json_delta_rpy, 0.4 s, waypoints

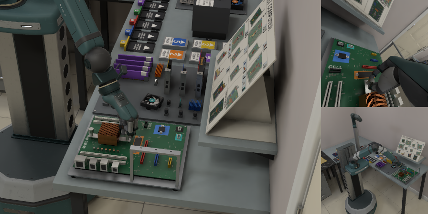R 495 533 57, 0 0 -100, 65 76 0, 2, tips 11 34 125, 20 57 126, 7 45 70. Base. Camera 1638 796 1040, -79 -11 -60, -16 99 2

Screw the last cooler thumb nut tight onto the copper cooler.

{"arm": {"position": {"x": 0.0, "y": 0.3, "z": 0.6}, "grip": 0.00, "thumb": {"thumb_x": 6.5, "thumb_y": -1.7, "thumb_z": -0.1}, "index": {"index_x": -4.8, "index_y": 1.8, "index_z": -0.1}, "middle": {"middle_x": 0.0, "middle_y": -0.1, "middle_z": -0.9}}}
